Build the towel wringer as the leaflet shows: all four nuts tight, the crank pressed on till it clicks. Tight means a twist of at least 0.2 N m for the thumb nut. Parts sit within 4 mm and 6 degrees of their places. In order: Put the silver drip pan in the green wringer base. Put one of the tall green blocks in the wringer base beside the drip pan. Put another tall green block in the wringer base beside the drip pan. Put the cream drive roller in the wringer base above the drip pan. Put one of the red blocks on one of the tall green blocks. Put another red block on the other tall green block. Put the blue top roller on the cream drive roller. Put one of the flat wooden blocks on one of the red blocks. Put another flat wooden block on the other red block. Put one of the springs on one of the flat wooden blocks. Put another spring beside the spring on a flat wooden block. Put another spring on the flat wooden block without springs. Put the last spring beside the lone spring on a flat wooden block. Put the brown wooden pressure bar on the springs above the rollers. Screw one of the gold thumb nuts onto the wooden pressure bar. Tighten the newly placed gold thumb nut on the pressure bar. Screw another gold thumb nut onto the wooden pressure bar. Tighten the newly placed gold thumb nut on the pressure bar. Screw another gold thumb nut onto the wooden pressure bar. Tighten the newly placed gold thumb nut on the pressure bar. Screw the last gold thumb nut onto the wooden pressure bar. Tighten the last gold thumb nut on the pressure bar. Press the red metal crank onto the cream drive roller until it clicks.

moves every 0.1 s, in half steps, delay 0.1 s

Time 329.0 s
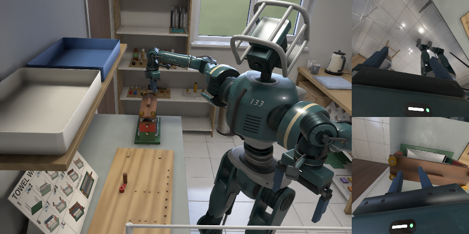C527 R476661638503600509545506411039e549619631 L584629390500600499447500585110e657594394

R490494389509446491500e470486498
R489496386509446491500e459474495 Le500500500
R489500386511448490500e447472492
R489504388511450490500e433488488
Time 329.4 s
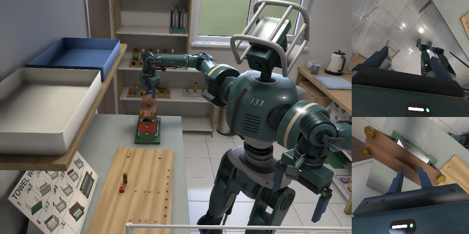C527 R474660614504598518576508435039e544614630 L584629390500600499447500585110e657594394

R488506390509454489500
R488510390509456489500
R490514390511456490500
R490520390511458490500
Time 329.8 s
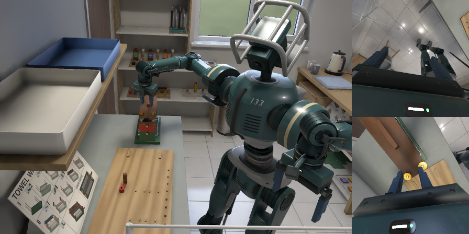C527 R472662590504596527594506466039e528612627 L584628390500600499447500585110e657594394

R489524392511460490500
R489530392511462490500
R488532394511464490500
R488534394512468488500
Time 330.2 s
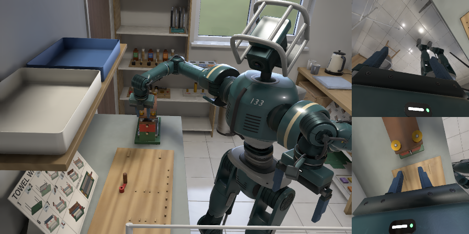C527 R470667567502593537600500494039e507613615 L584628390500600499447500585110e657594394

R488534394511470490500e414520403
R487536396513474490500e423514398
R485534395512476492500
R485534395511480494500e442506380
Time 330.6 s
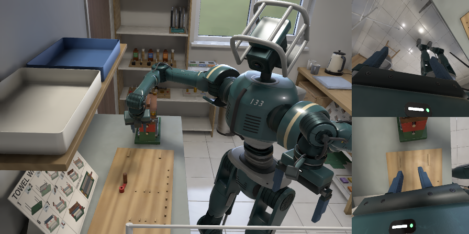C527 R467675545501589546598491515039e489617595 L584629390500600499447500585110e657594394

R485538395511486496500e451490373
R485538397511490500500e463478372
R485540397512494503500e474476362 Le501494503
R481542400512498508500e488490359
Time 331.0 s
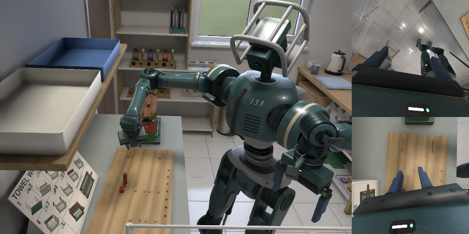C527 R464683523498584554596487524039e478616568 L584628390500600499447500585110e657594394

R478544401511500509500e502518367
R475552404510502513500e516536376
R473558409509504515500
R472560426506502516500
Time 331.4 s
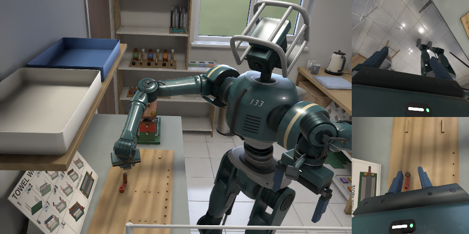C527 R459693502493579561597492522039e478619539 L584628390500600499447500585110e657593394

R474558445503502512500
R484536471500500509500
R493516490
hold
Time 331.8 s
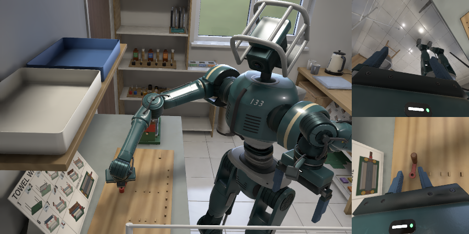C527 R455702492487576563598500520039e485628521 L584629390500600499447500585110e657593394

R501502503500500500500
R501504503
R500526500
R500548500
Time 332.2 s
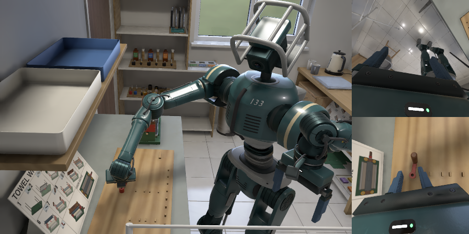C527 R455703492487576563598500520039e485628521 L584629390500600499447500585110e657593394

R500560500
R499554502
R500534500
R500512500
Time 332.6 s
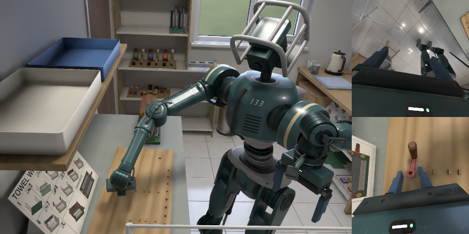C527 R455715493487576564598499520039e489635518 L584629390500600499447500585110e657593394

hold
R500500500500500500460
R500500500
hold
hold
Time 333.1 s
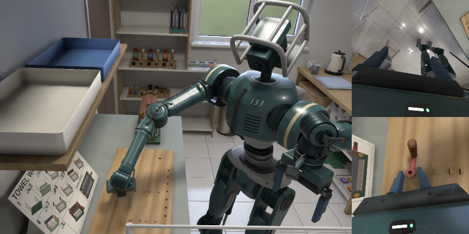C527 R455715492487576564598500520031e490636517 L584629390500600499447500585110e657593394

hold
hold
hold
hold
R502460501
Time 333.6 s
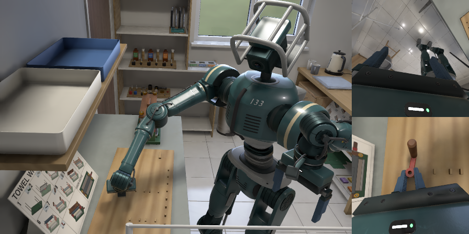C527 R455715493487576564598500520019e489636517 L584629390500600499447500585110e657593394

R503424503
R501436503
R502478501501500498500
hold
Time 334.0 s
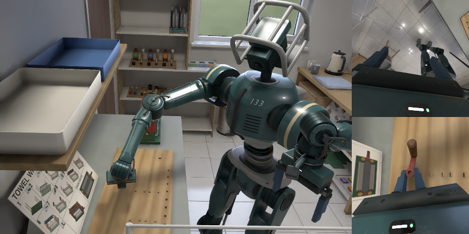C527 R455704493487576563598500520019e485629522 L585628390500600499447500585110e657593394

hold
hold
hold
B500499501
B497495501
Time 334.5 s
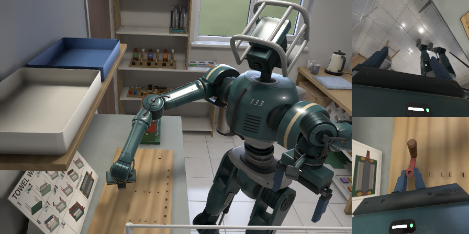C527 R455705493487576563598499521019e485629521 L584628390500600499447500585110e657593394

B493488500
B489481499
R500498504 B486475499
B483471499
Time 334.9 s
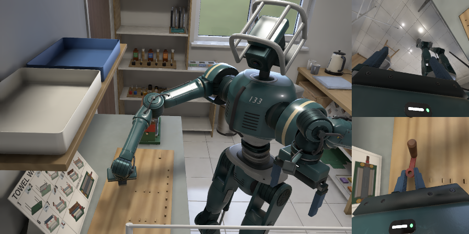C527 R455705499487576564598499521019e485629526 L584629396500600500447500585110e657593399

B481468499
B480466500
R500500500 B480465500
B480465499
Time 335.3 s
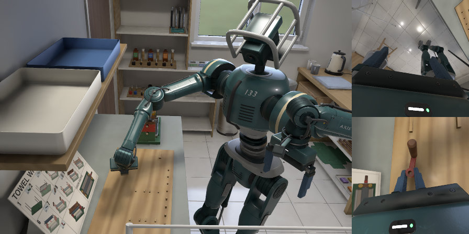C527 R454704516487576563598499520019e484629542 L583628413500600499447500585110e656593415

B480466499
B482468499
B484472500
B487478500
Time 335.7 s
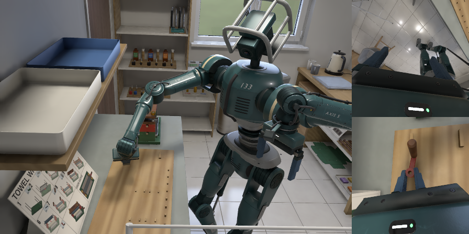C527 R453704533487576563598499520019e484629559 L582628429500600499447500585110e655593431

B490484500
B494489499
hold
hold
